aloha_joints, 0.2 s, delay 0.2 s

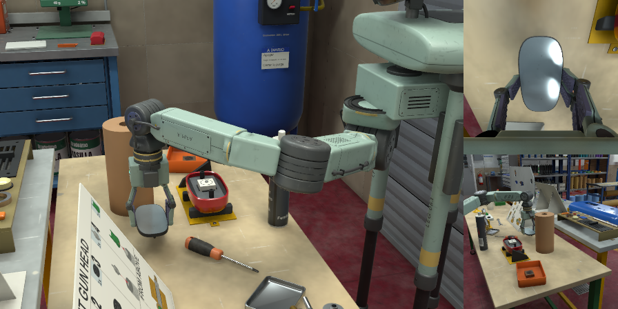R joints -49 102 86 96 78 93 40, 753 -1 72, 1 0 -100, -100 -4 -1, 70. Torso joints 621. Base. Camera 805 1086 690, -20 -90 -39, -98 21 1
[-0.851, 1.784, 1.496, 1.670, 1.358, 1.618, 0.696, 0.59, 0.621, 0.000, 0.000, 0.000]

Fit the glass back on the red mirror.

[-0.837, 1.859, 1.403, 1.861, 1.249, 1.641, 0.469, 0.49, 0.621, 0.000, 0.000, 0.000]
